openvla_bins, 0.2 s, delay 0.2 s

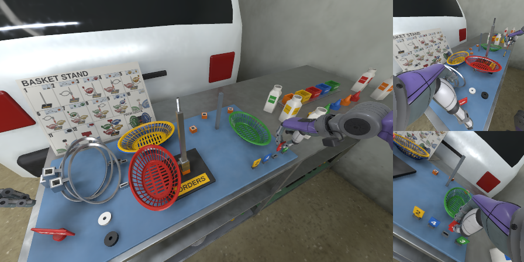R 310 46 534, -3 68 73, -47 -65 60, 0, tips 15 40 124, 24 54 125, 6 54 125, -10 42 56. L -366 191 271, 49 68 54, -16 68 -71, 96, tips 15 12 123, 21 -106 124, 4 -106 125, -13 -107 122. Base. Head -11 44. Camera 1273, 0 -72 -69

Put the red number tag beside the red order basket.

115 110 121 126 127 124 1 128 128 128 128 128 128 128 128 128 128 128 128 128 128 128 128 128 128 255 128 128 128 128 128 128 128 128 128 128 128 128 128 128 128 128 128
